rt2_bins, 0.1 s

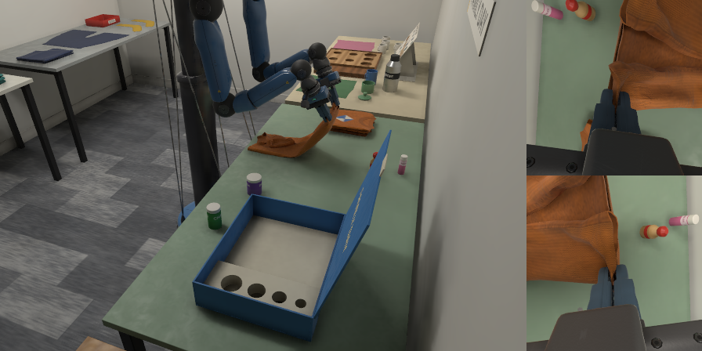R 498 -73 212, 46 21 -86, 88 2 47, 6. L 499 74 212, 46 -21 -86, -88 -2 -47, 6. Base. Camera 776 -1492 881, -30 78 -55, 93 36 -1

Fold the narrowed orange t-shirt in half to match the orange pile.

0 141 128 129 128 128 128 234 141 128 129 128 128 128 235 128 128 128
